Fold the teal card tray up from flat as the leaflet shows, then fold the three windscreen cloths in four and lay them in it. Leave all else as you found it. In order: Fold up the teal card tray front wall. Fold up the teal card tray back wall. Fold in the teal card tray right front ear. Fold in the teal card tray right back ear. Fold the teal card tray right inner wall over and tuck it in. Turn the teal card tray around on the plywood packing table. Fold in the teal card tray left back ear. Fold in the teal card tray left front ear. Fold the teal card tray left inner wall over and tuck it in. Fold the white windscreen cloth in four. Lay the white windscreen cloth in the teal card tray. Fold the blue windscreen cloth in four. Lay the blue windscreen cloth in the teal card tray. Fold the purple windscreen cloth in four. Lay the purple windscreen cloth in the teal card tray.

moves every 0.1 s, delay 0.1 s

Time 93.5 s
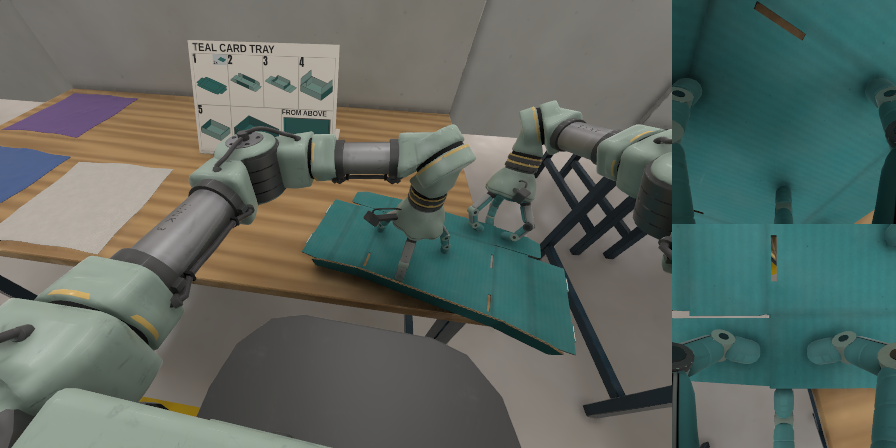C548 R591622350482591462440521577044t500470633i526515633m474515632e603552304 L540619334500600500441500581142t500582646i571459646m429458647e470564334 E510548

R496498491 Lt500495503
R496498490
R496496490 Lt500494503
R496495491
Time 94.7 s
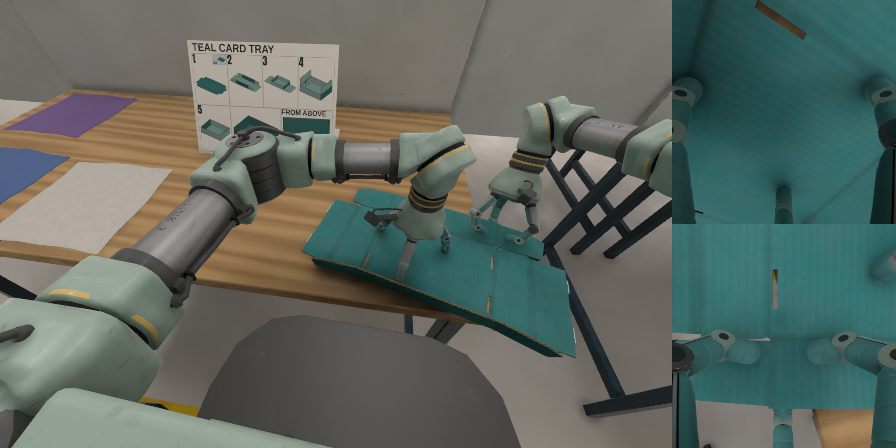C548 R585619342483591461440521577047t500470633i526515633m469516635e605548297 L536620331500600500442500581142t500582647i572459646m429459646e466566331 E510548

R490481493m510497495
R488482492m511497495
R487483491m512498494 Lt500496502
R487485490m513498494
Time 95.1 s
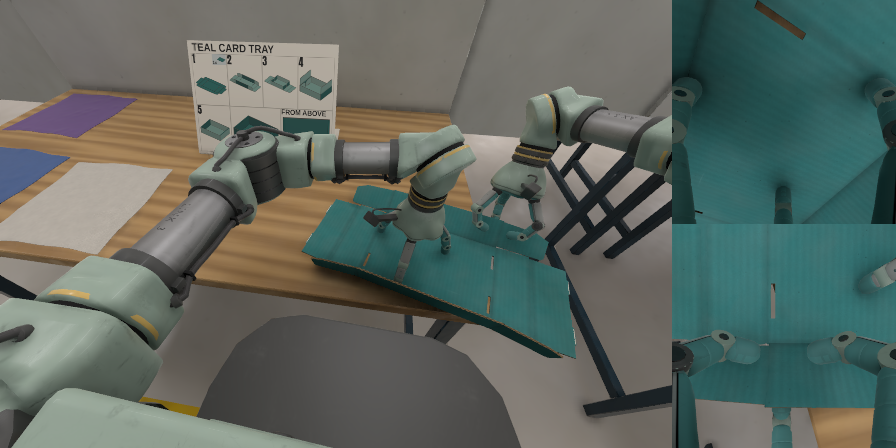C548 R583614341483591462440521577047t500470633i526515633m469515634e607545295 L536620331500600500442500582142t500582646i572459646m429458646e465566331 E510548

R487486489m513498494 Li498497500
R487487487m513498494
R487489485
R488491484m511498495 Lm500503501
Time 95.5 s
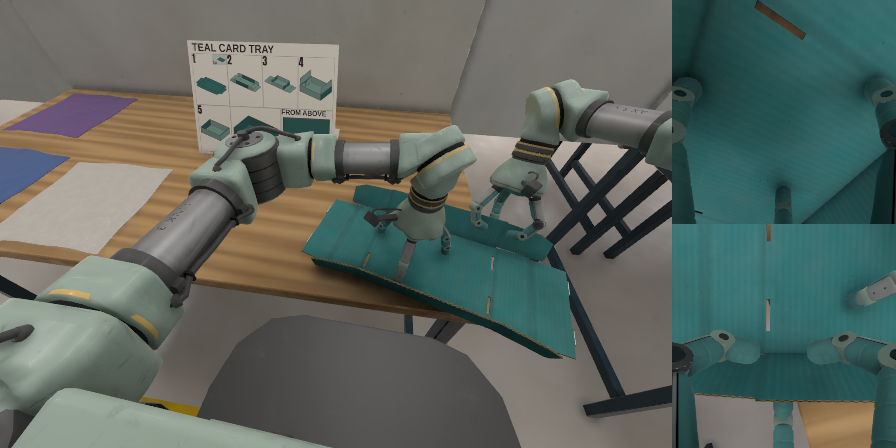C548 R580611338483591462440521577044t500470633i526515633m474515632e609543293 L536620331500600501442500582142t500582647i572459646m429458646e465566332 E510548

R489493483
R490495482 Lt500497501i497497501
R490497482m508497497
R491499481
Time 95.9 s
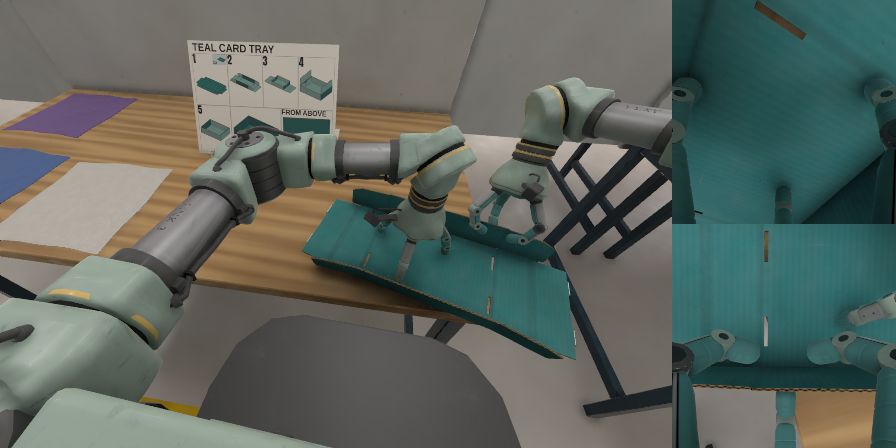C548 R577609333483591462440521577043t500470633i526515633m476516631e612542290 L536620331500600500442500582142t500582647i572459646m429458647e466566332 E510548

R491501481m506497498
R491503481 Lm500503501
R491505482m504496499 Li497498500
R492507483m503496499 Lt500498501m500504501
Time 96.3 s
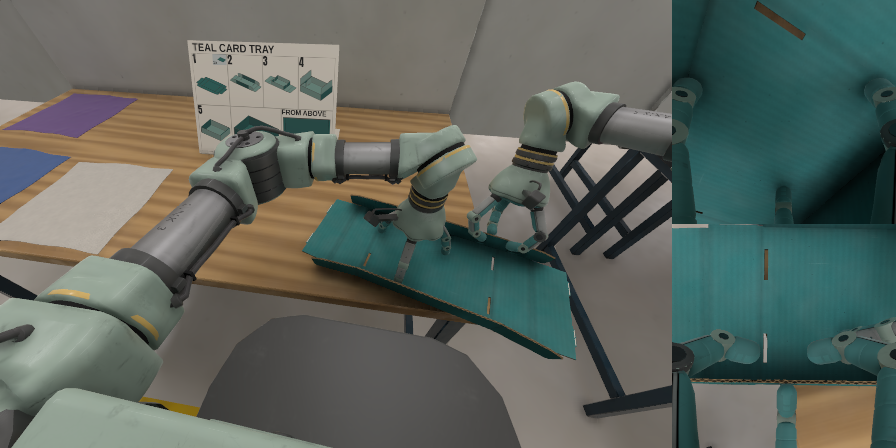C548 R575609328483591462440521577042t500470633i526515633m478516631e615542288 L536620331500600500443500582142t500582647i571459647m429458647e466566332 E510548

R492508484m502497500
R494509486m501498500
R495508488m500498501 Lm501503500
R496507491m499498501
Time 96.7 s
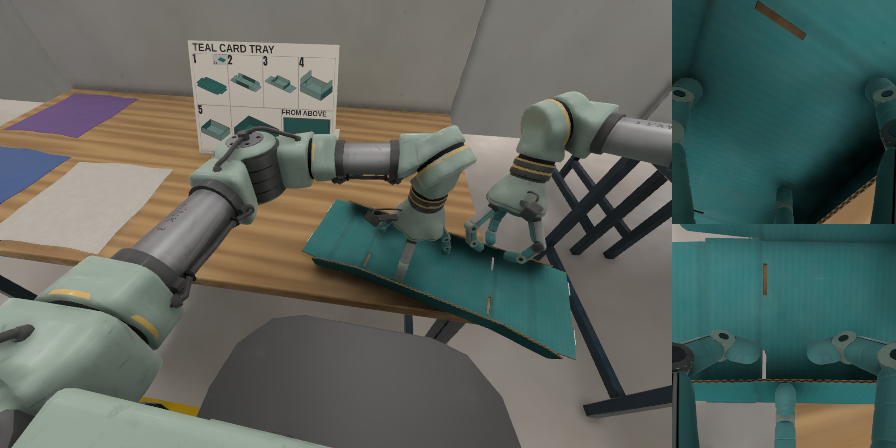C548 R577609327483591462440520577041t500470633i526515633m478514630e621542288 L540619334500600500443500582142t500582647i571459646m429459647e470564334 E510548

R497506493m499498502
Rm499498502 Li496498501
Rm498498503
Rm498499503
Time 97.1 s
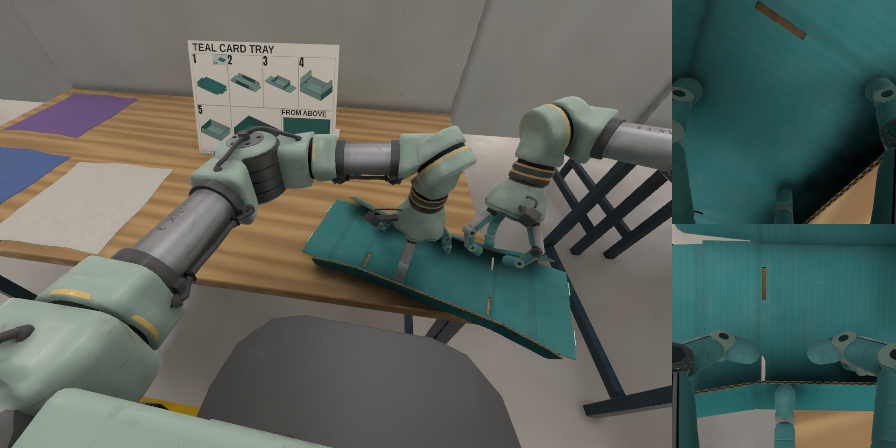C548 R576610326483591463440520577042t500470633i526515633m477514630e621542288 L540619334500600500443500582142t500582647i571459646m429459646e470564334 E510548

Rm497499504
Li496498502
Rm496499505 Lm501503502
Lt500498501
Rm495499506
Rm495500506
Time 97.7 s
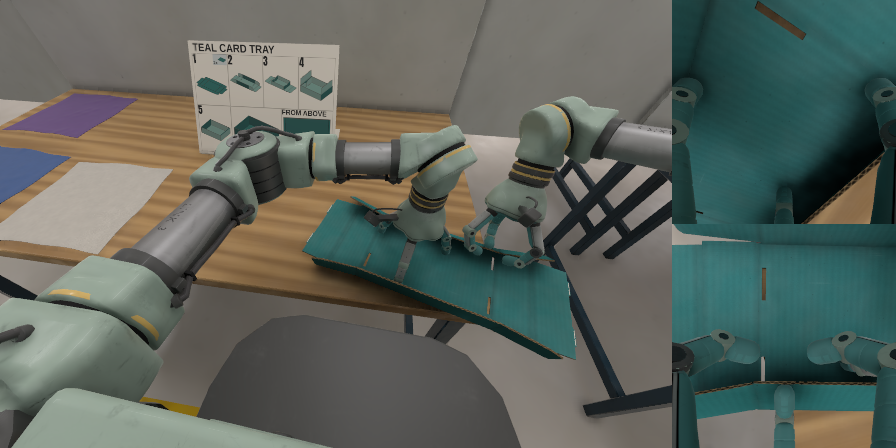C548 R576610326483591463440520577043t500470633i526515633m476514630e621542288 L540619334500600500443500582142t500582647i571459647m429459647e470564334 E510548

hold
Rm494500506
Li496497500
Rm493501506 Lt500498500
hold
Rm492501506 Lm502503500
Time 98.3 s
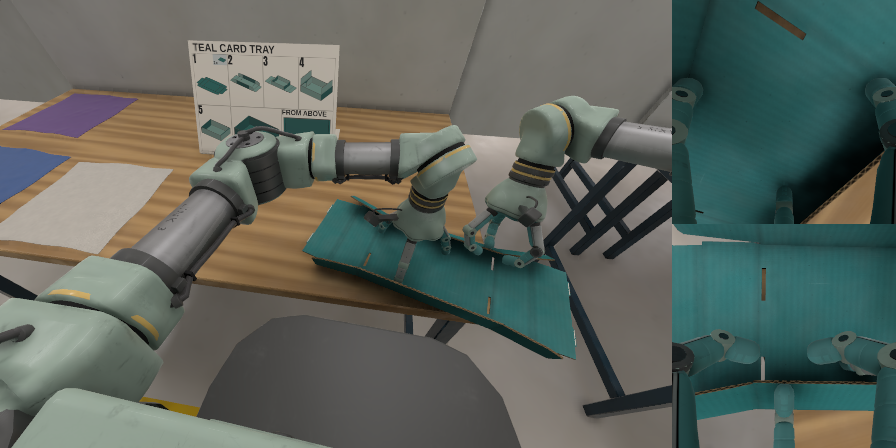C548 R576610326483591463440520577043t500470633i526515633m476514632e621542288 L540619334500600500443500582142t500582646i571459646m429459647e470564334 E510548

hold
Lt500498501
Rm491502506
hold
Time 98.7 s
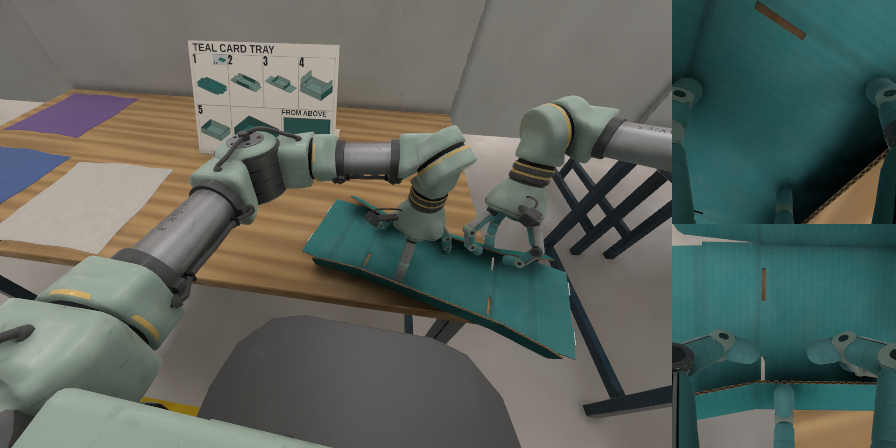C548 R576609326483591463440520577043t500470633i526515633m475514632e621542288 L540619334500600500443500582142t500582646i571459646m429459646e470564334 E510548

Rm490502507 Lt500497502
Lm502502502
hold
Rm490502506 Lt500497501
Li495498502
Rm489503506 Lt500497501
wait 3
Rm489503506
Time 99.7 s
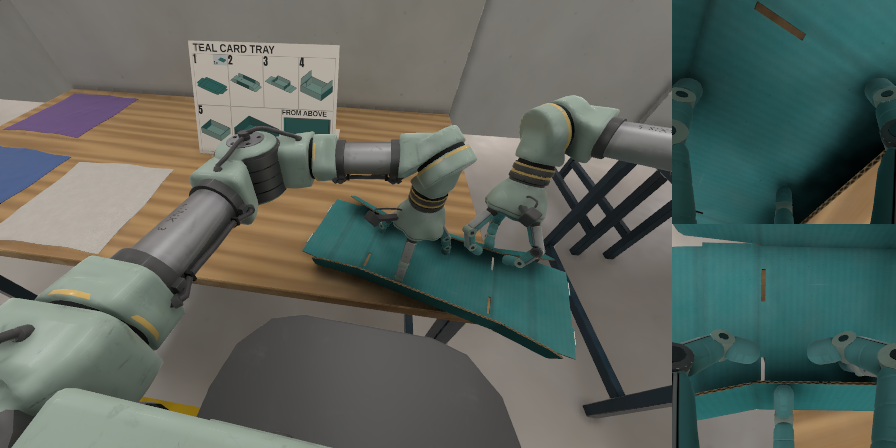C548 R576609326483591463440520577045t500470633i526515633m473515632e622542288 L540619334500600500443500582142t500582647i571459647m429459647e470564334 E510548

Rm490503506 Li495499501m503503502
hold
Rm493503506
hold
Rm496502505
Rm497501505 Lm503503501
Rm498501504
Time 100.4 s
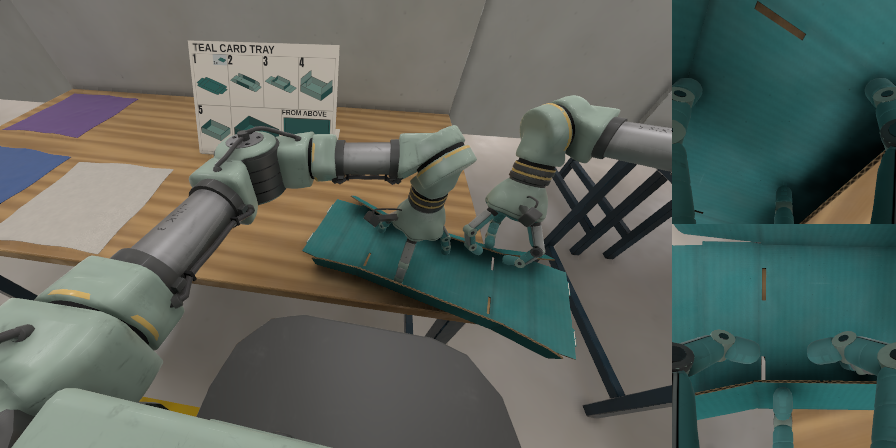C548 R577609326483592464440519578047t500470633i526515633m470516634e622542288 L540619334500600500443500582142t500582647i571459646m429459647e470564334 E510548

Rm498501504
Rm499501504
Rm499500504 Li494499502
Rm500500503
Rm501500503
hold
Rm502500502
Rm502499502
Rm503499502
Rm503499502
hold
Rm504499501 Li493499502
hold
Rm505498501
Lm503504502
Rm505498501
hold
Rm506498501
hold
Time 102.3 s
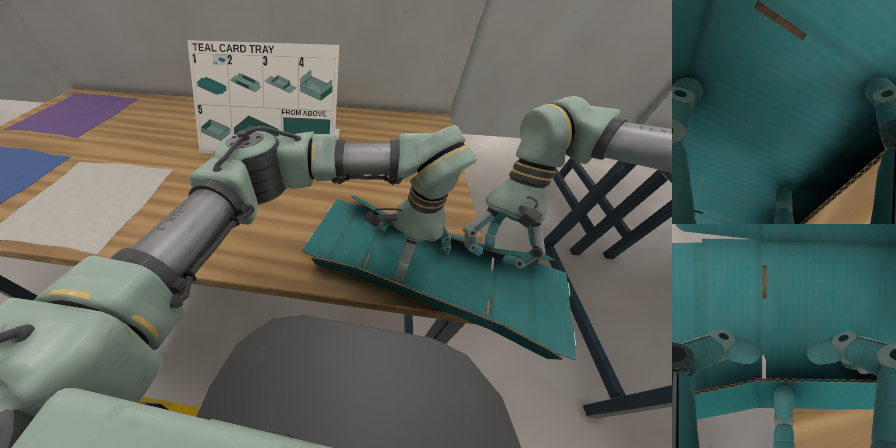C548 R573612324483592464440520577045t500470633i526515633m472516633e618544285 L536620331500600500443500582142t500582647i571459646m429459647e466566332 E510548

Rm506497500
Lt500497501
hold
Rm506498500 Li492499502
R497504495498499500500
Rm507498500
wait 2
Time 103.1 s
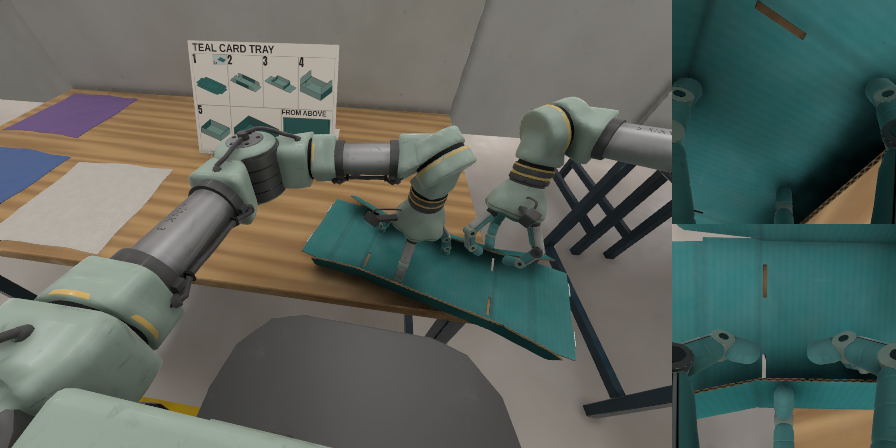C548 R573612324483592463440520577045t500470633i526515633m473515633e617544286 L536620331500600500443500582142t500582646i572459646m429459647e466566332 E510548

Rm507497500 Lm502504502
Li492499503
Lt500496502
Li491500503
Rm507498500 Lm502504501
hold
hold
hold
Lt500497501
Lm502504501
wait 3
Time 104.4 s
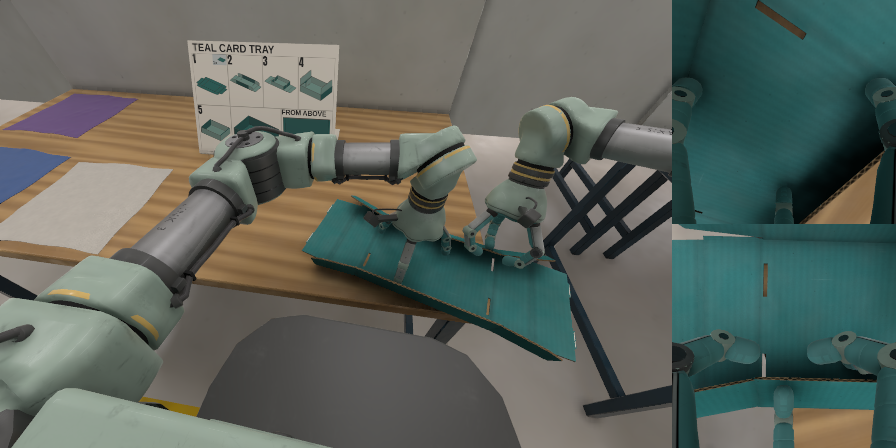C548 R573612324483591463440520577044t500470633i526515633m474515632e617544286 L536620331500600500443500582142t500582647i571459647m429459647e466566332 E510548

Li490500503
hold
hold
Rm507499500
Lt500498501
Lm502504502
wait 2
Rm507499500
Li490500503
R498503496m505499500
Rm503499501 Lt500498500
hold
Rm502499501 Li489500503
Rm501499502 Lt500498501
hold
Rm500499502
hold
Rm499499502 Lt500497501
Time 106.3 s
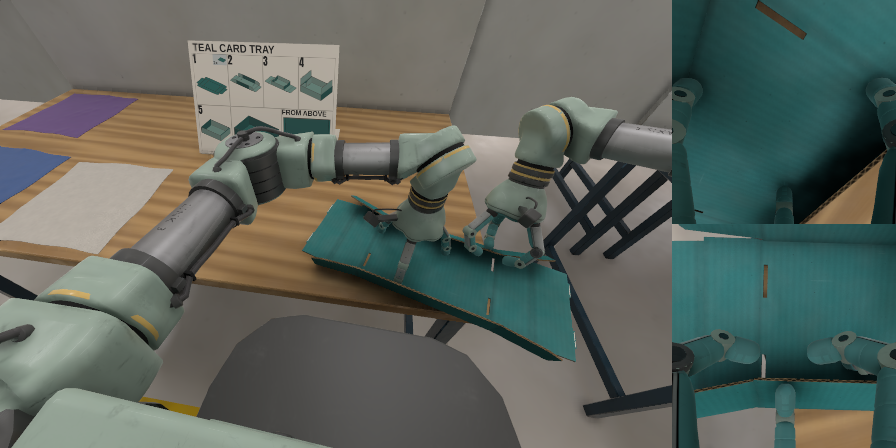C548 R576610326483591463439520577043t500470633i526515633m476515632e621542288 L540619334500600500443500582142t500582646i571459646m429459646e470564334 E510548

Lm502503501
Rm499499503
Rm498499503
Lt500497502
hold
Rm497500503 Lt500496502
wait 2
Rm497500503
Rm496500504
Lt500497501m503503501
hold
Rm496500504
Li489501504
Rm495500504
Lm503503502
hold
Li488501503
Rm494500504 Lm503504502
hold
